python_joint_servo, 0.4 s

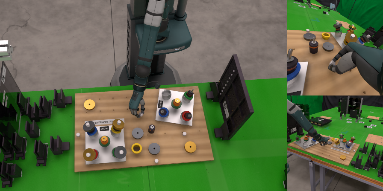R joints 27 15 129 -7 35, 526 -200 35, 31 22 -92, 59 -81 1, 5, tips 16 31 124, 16 59 125, 6 43 69. Torso joints 486. Base. Camera 1157 -405 1448, -46 15 -88, 22 97 6
arm.servo_j([0.468, 0.264, 2.258, -0.128, 0.603])
arm.gripper.move(0.005)
arm.move_thumb(0.016, 0.031, 0.124)
arm.move_index(0.016, 0.059, 0.125)
arm.move_middle(0.006, 0.043, 0.069)
torso.move(0.486)
base.move(0.000, 0.000, 0.000)

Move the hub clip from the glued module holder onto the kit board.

arm.servo_j([0.474, 0.278, 2.362, -0.374, 0.875])
arm.gripper.move(0.000)
arm.move_thumb(0.016, 0.036, 0.123)
arm.move_index(0.017, 0.054, 0.124)
arm.move_middle(0.006, 0.043, 0.068)
